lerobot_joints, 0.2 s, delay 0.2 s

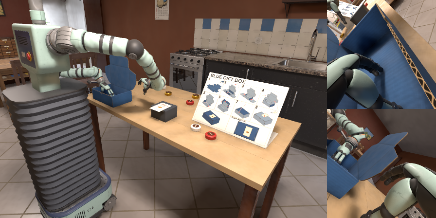R joints 67 65 -110 73 8 70 23, 466 -256 125, 14 59 -79, 19 77 61, 70, tips 13 -2 104, 18 81 105, 4 81 105. L joints 25 27 -46 98 70 -69 -9, 371 30 14, 1 -2 -100, -26 97 -2, 71, tips 13 3 104, 17 -80 106, 4 -81 105. Torso joints 327. Base. Camera -391 -1217 545, 68 61 -41, 67 -74 1
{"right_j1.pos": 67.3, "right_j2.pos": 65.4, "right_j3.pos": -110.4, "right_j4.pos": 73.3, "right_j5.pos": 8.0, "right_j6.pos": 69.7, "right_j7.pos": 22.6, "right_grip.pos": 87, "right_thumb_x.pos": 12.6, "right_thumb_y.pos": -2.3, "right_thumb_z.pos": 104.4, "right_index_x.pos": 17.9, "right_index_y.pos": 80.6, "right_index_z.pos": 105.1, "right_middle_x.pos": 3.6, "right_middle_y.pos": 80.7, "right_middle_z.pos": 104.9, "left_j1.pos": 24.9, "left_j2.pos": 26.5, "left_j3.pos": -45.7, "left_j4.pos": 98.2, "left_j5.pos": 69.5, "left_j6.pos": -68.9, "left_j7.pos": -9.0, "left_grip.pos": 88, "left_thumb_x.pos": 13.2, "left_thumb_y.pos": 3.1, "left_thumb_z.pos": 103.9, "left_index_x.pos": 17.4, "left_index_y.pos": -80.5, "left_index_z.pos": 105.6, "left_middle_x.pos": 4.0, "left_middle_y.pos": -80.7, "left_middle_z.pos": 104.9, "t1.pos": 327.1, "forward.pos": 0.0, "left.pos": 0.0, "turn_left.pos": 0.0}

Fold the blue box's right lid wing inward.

{"right_j1.pos": 67.0, "right_j2.pos": 64.9, "right_j3.pos": -108.2, "right_j4.pos": 79.8, "right_j5.pos": 12.4, "right_j6.pos": 60.5, "right_j7.pos": 23.1, "right_grip.pos": 87, "right_thumb_x.pos": 12.7, "right_thumb_y.pos": -2.2, "right_thumb_z.pos": 104.5, "right_index_x.pos": 17.8, "right_index_y.pos": 80.8, "right_index_z.pos": 105.1, "right_middle_x.pos": 3.6, "right_middle_y.pos": 81.1, "right_middle_z.pos": 104.8, "left_j1.pos": 24.4, "left_j2.pos": 26.2, "left_j3.pos": -45.8, "left_j4.pos": 96.8, "left_j5.pos": 69.5, "left_j6.pos": -67.7, "left_j7.pos": -10.6, "left_grip.pos": 70, "left_thumb_x.pos": 13.3, "left_thumb_y.pos": -3.5, "left_thumb_z.pos": 105.4, "left_index_x.pos": 17.4, "left_index_y.pos": -80.6, "left_index_z.pos": 105.5, "left_middle_x.pos": 4.2, "left_middle_y.pos": -82.6, "left_middle_z.pos": 106.9, "t1.pos": 326.6, "forward.pos": 0.0, "left.pos": 0.0, "turn_left.pos": 0.0}
